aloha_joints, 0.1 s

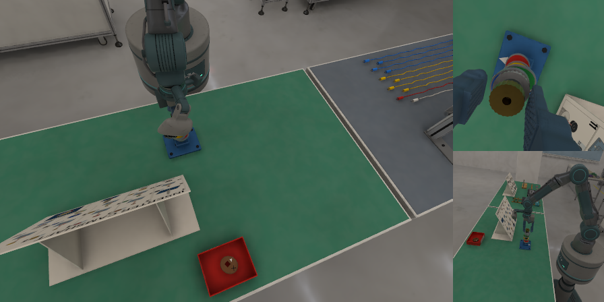R joints 29 23 115 -1 42 76, 447 -231 167, -1 0 -100, 97 -26 -1, 45. Torso joints 204. Base. Camera 828 -401 746, -33 34 -88, 62 78 7
[0.503, 0.402, 2.006, -0.009, 0.741, 1.334, 0.50, 0.204, 0.000, 0.000, 0.000]

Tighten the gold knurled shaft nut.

[0.487, 0.388, 2.026, 0.001, 0.731, 0.792, 0.50, 0.204, 0.000, 0.000, 0.000]
